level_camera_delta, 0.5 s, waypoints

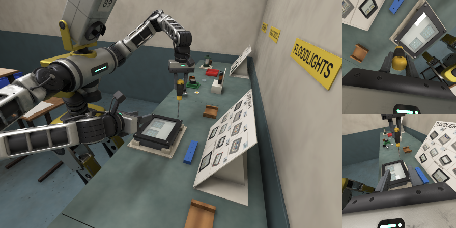R -90 327 541, 48 28 83, 87 -9 -48, 46. L 55 311 794, 0 100 0, -99 0 -15, 32. Base. Camera 566, 2 50 86, 100 -4 0

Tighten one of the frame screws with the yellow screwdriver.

R500500500 L513507508500490500468 B500500500
